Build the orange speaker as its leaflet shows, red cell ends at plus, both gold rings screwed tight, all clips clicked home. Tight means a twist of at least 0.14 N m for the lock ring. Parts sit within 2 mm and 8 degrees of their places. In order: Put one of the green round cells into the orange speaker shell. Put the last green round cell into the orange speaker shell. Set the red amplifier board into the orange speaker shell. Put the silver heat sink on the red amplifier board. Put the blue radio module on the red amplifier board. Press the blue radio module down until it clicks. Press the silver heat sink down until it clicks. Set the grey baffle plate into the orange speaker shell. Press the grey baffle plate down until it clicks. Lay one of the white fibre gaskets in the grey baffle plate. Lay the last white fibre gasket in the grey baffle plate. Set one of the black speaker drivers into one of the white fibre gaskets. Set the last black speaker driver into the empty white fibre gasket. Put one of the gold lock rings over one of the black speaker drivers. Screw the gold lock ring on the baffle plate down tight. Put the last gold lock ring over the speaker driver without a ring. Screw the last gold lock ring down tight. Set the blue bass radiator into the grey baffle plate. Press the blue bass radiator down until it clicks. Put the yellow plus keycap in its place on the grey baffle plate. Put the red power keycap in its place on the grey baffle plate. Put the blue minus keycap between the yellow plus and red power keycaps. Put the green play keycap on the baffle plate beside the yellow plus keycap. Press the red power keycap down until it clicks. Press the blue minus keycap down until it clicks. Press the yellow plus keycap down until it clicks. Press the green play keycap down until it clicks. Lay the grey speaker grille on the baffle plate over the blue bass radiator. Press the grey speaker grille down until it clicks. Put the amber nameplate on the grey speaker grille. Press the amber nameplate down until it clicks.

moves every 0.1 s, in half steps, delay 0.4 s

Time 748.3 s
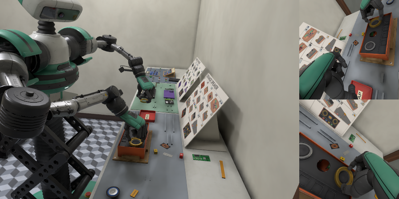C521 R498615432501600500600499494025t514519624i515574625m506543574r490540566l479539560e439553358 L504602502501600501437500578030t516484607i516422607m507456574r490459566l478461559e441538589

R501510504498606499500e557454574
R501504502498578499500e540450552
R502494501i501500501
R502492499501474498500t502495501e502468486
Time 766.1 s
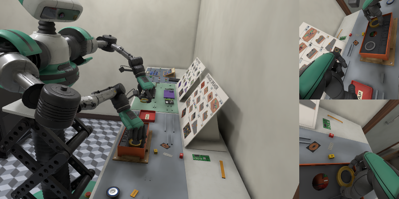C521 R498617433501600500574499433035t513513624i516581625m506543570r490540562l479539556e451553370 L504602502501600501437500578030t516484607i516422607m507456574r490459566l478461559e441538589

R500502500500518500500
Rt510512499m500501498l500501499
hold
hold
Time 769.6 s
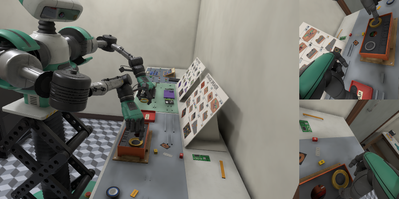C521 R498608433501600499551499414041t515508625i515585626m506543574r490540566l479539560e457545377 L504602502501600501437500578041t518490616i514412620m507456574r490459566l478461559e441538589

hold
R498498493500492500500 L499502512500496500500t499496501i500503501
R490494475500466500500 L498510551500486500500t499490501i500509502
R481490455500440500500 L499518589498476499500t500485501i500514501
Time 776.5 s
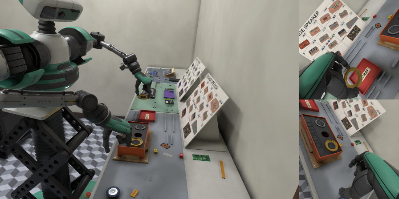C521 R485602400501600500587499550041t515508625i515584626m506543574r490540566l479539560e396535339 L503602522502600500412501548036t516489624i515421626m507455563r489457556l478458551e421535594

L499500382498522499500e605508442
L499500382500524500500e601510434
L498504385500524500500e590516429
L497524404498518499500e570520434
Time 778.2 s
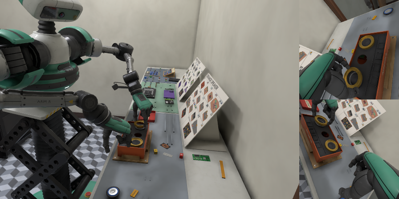C521 R485602400501600501587499550041t515508625i515584626m506543574r490540566l479539560e396535339 L501614465502600498436502577036t516489624i515421626m507455563r489457556l478458551e469548567

L500500500
hold
Lt500491500i501509499
Lt500497500i500503500
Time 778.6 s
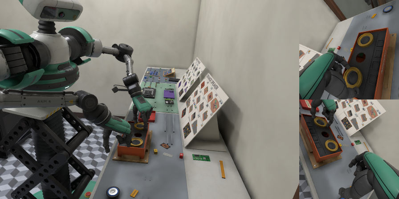C521 R485602400501600500587499550041t515508625i515584626m506543574r490540566l479539560e396535339 L501617465502600498436503577036t516489624i515421626m507455563r489457556l478458551e469549567

Lt500501500i500499500
Lt500501500i500499500
Lt500502500i500498500
Lt500502500i500498500
Lt500504500i500494500m500500502r500501501l500501501
Lt500502500m500501506r500501504l500500503
Lt499500500m500500506l500501504
Lm500500506r500501507l501503504
L500498500m500500505l501502505
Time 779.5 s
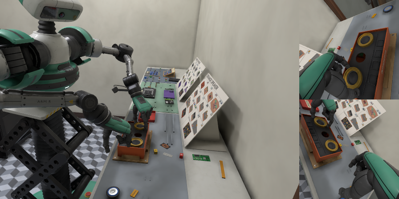C521 R485602400501600500587499550041t515508625i515584626m506543574r490540566l479539560e396535339 L501617465502600498436503577041t516492624i515418626m507455563r489457556l478458551e469549567

L498490501500502500500m500501504r500501505l501500503
L497480503m500501503l500500503
hold
hold
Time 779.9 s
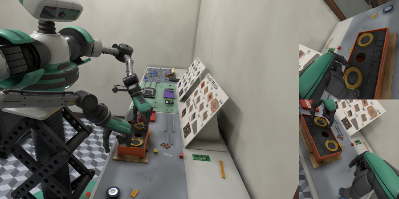C521 R485602400501600500587499550041t515508625i515584626m506543574r490540566l479539560e396535339 L501617465502600498436503577044t515493624i515414626m507456570r490459562l478460556e469549567

L500500500501500502500l501500501
hold
L500498500500500500500
hold
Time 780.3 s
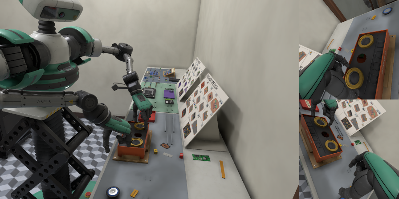C521 R485602400501600500587499550041t515508625i515584626m506543574r490540566l479539560e396535339 L501614465502600498437503578043t515493624i515414626m507457574r490460566l478461559e469548568

hold
L498500499502464501500t500498500i499502500
L498498499502428501500t500492500i499507500e518524472
L499496498500410500500t500489500i500511500
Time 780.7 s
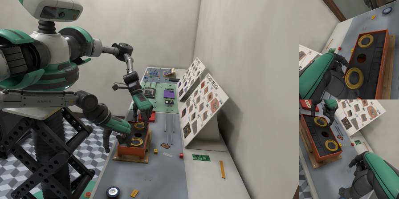C521 R485602400501600500587499550041t515508625i515584626m506543574r490540566l479539560e396535339 L501614465501600498437502578043t515493624i515414626m507457574r490460566l479461560e469548568

L501496498499408498500t501495500i501505500
L501500498501408498500t502478496i503522496m500500498r500500498l500500498e534534428
L500500500501408498500t500499500i500503500m499500500r501500500l501500500
L501498498502408501500t500499500i500503500l501500500
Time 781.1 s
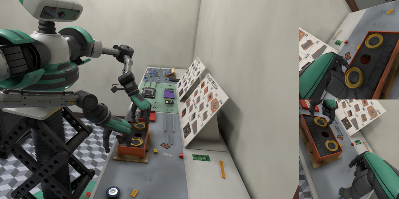C521 R485602400500600500587499550041t515508625i515584626m506543574r490540566l479539560e396535339 L501614466501600499416501554037t515489624i515418626m507457574r490460566l479461560e470550565

L501500498502414501500t499507501i498492501r500500501l500500501
L498510499502446499500i499496500
L498518499502486499500e502508484
L499516502502538501500e497480532
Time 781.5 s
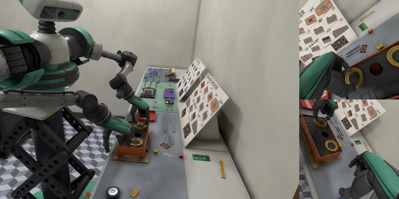C521 R485602400501600500587499550041t515508625i515584626m506543574r490540566l479539560e396535339 L501614465502600499400502490017t516476623i516431625m506457573r490460565l479461559e477557552

L499514502501580502500i500498501e488464573
L499514504501602502500t500501501i500498501e475460593
L499514504501608504500i500497501e466460594
L499514504501608504500e462458585
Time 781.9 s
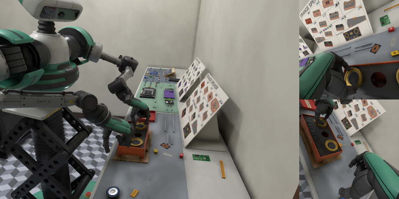C521 R485602400501600501587499550041t515508625i515584626m506543574r490540566l479539560e396535339 L501615465503600500407503463024t515481624i515427625m506457574r490460566l478461560e478563541

L499514504499606504500i500496501e465460569
L497516503501604504500i500495501e475460547
L497516503501602502500e494444521
L499514502499588502500i500495501e511428497
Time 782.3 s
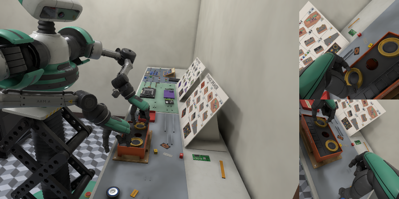C521 R485602400501600500587499550041t515508625i515584626m506543574r490540566l479539560e396536339 L501615465503600500406503534024t515481625i515428625m506457574r490460566l478461560e475554557

L501514502499572502500t500501500e520432481
L501514502501564502500i500495502
L503514503501564502500i500494502
L501514502501570502500
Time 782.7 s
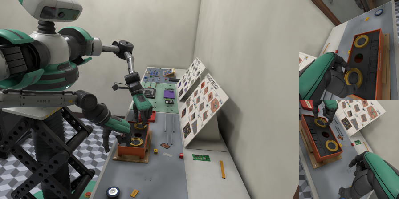C521 R485602400501600500587499550041t515508625i515584626m506543574r490540566l479539560e396536339 L500615465502600499453502588024t515481625i515427625m506457574r490460566l478461560e470544567

L499514502502576501500i500493501
L498514499502586501500
L499514498502598501500
L497514497502604501500i500494500e542524416
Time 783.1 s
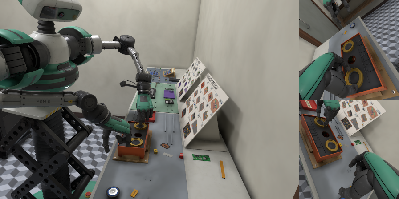C521 R485602400501600500587499550041t515508625i515584626m506543574r490540566l479539560e396535339 L501615466501600498497502600025t515481625i515427626m506457574r490460566l478461560e473536564

L496514499504606501500e540514405
L498514499504608499500e536510398
L496514499502608499500e528508398
L496512499502608499500e518502403
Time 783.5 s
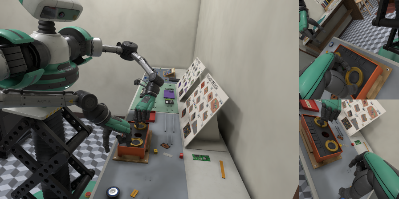C521 R485602400501600500587499550041t515508625i515584626m506543574r490540566l479539560e396535339 L501615466500600497557502582025t515481625i515426626m506457574r490460566l478461560e477544556

L498512501502606499500t500499499i499493500e513498408
L498512501501606498500t501499499e508494419
L498512501501606498500e504490433
L498504501501578498500i500493501
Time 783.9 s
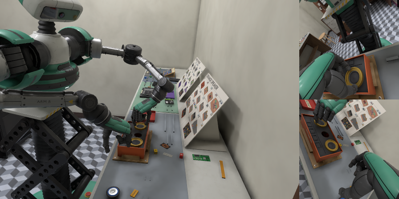C521 R485602400501600500587499550041t515508625i515584626m506543574r490540566l479539560e396536339 L501615466498600499598502519026t515482625i515426625m506457574r490460566l478461560e484545537

L499496502t500495500i501502501
L499492502501474498500t500489499i501512499m501500498r500500497l501500498
L501494502501418498500t501481497i503523496m501500497l501500497e497506549
L501498502500388500500t500504501i500499500m500499501r500500501l500500501
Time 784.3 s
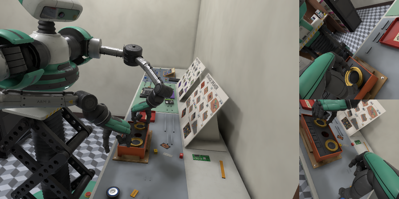C521 R485602399501600501587499550041t515508625i515584626m506543574r490540566l479539560e396535339 L501616465498600501585502448025t515481624i515425625m506457574r490460566l478461560e486544520

L499500502500378500500m500500502r500500502l500500502e489506592
L499500502500376500500t499513502l500500502
L499498502500376500500m500500501e471496614
L499498502498378499500
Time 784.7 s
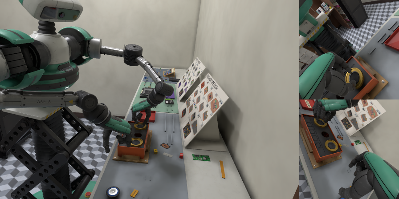C521 R485602400501600501587499550041t515508625i515584626m506543574r490540566l479539560e396536339 L501615466499600501597501476006t516468622i517438623m507457572r490460563l479461557e486544523

L500498500498378499500e457484604
L498500499498388499500
L498498499498404499500e467466561
L498498499498416499500e476452541
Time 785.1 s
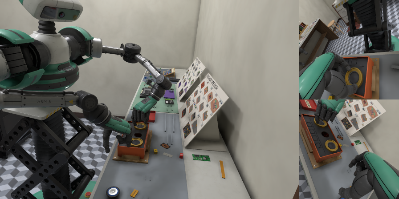C521 R485602400501600501587499550041t515508625i515584626m506543574r490540566l479539560e396535339 L501615466499600501580500560025t515481625i515426625m506457574r490460566l479461560e483544543

L500498500499426498500
L498500499498434499500e494452507
L498500499500440500500
L496500499499444502500
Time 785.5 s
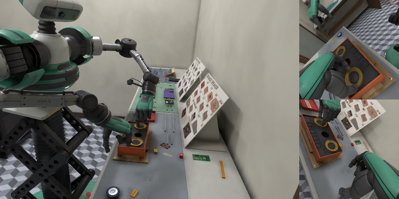C521 R485602400501600500587499550041t515508625i515584626m506543574r490540566l479539560e396535339 L501615466500600500516500599025t515481624i515425625m506457574r490460566l479461560e475540561

L498498499500440500500
L500500500500428500500
L502500499501420498500
L504500499501410498500
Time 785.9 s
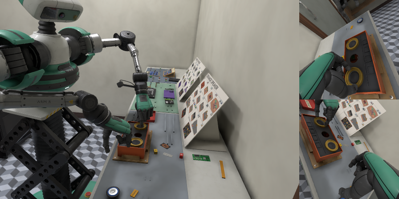C521 R485602400500600500587499550041t515508625i515584626m506543574r490540566l479539560e396536339 L501615466501600500470501595025t515481624i515425625m506457574r490460566l479461560e473530563

L502498499501394498500e533536447
L501498498501382498500
L501500498501376498500
L500502500502376501500e538546390
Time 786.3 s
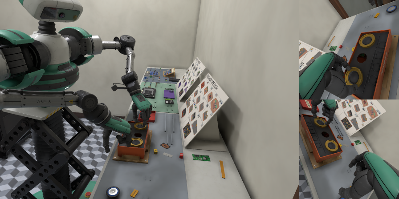C521 R485602400501600500587499550041t515508625i515584626m506543574r490540566l479539560e396536339 L500615466501600499427501568025t515481624i515425625m506457574r490460566l479461560e473536564

L500500500502376501500e528538389
L498500499504376501500e524506388
L496500499503376503500e522470390
L499498498504400501500e515458413
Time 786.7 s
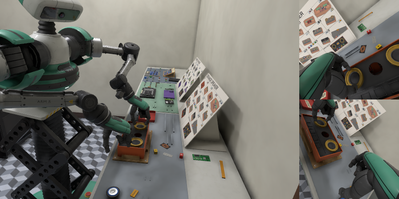C521 R485602400501600500587499550041t515508625i515584626m506543574r490540566l479539560e396536339 L501614465502600499400502502025t515481624i515425625m506457574r490460566l479461560e480545550

L501496498502446501500
L499498502501482502500
hold
hold
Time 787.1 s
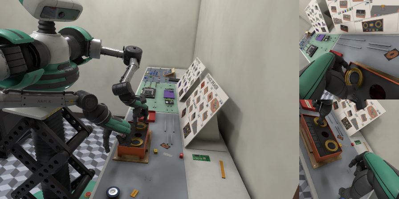C521 R485602400501600500587499550041t515508625i515584626m506543574r490540566l479539560e396535339 L501615465502600501444502417025t515481624i515425625m506457574r490460566l479461560e486546528

hold
L499510498e502492494
L501518498500508500500e502482492
L500514500500546500500e502464509
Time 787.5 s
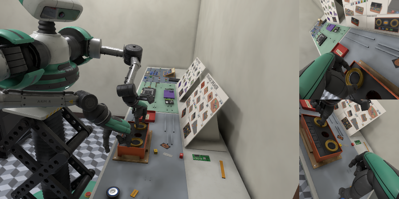C521 R485602400501600500587499550041t515508625i515584626m506543574r490540566l479539560e396535339 L501614466501600502456502410025t515481624i515425625m506457574r490460566l479461560e486544523

L499512502500586500500i500501500e501454535
L499512502500608500500e496464559
L499512502500614500500
L499510502500614500500
